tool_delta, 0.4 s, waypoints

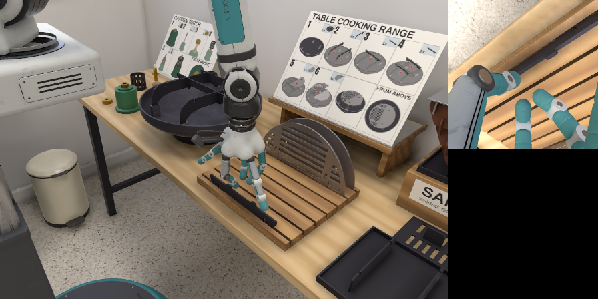R 46 494 658, 3 100 3, 76 -5 64, 21, tips 0 -18 147, 112 -36 130, 11 15 147, -11 15 147, -111 -36 131. Base. Camera 568, 1 53 85, 100 -1 0

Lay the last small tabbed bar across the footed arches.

R500497553500499500501t500499500i500500500m500500500r500500500l498499498 B500500500
